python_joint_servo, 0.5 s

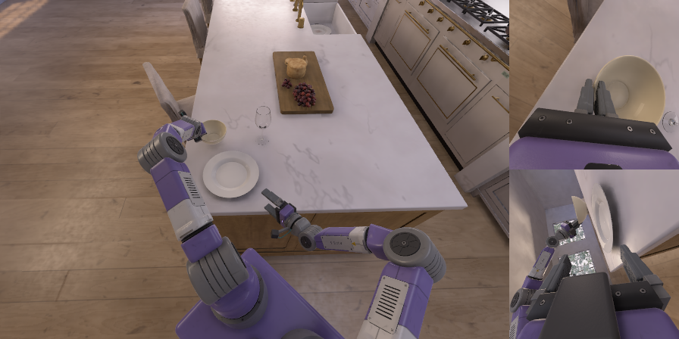R joints -7 81 21 109 123 43 -115, 336 277 1028, 9 97 -21, -2 -21 -98, 94. L joints 75 50 27 67 120 -21 45, 370 764 1021, 33 47 -82, 90 -41 13, 10. Torso joints 390. Camera 22 49 1818, 41 38 -83, 69 -73 0
right.servo_j([-0.119, 1.409, 0.368, 1.911, 2.140, 0.742, -2.000])
right.gripper.move(0.094)
left.servo_j([1.310, 0.865, 0.468, 1.164, 2.101, -0.374, 0.783])
left.gripper.move(0.010)
torso.move(0.390)

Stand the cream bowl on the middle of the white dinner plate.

right.servo_j([-0.119, 1.409, 0.368, 1.911, 2.139, 0.743, -2.000])
left.servo_j([1.352, 0.650, 0.381, 1.530, 2.028, -0.174, 0.898])
left.gripper.move(0.000)
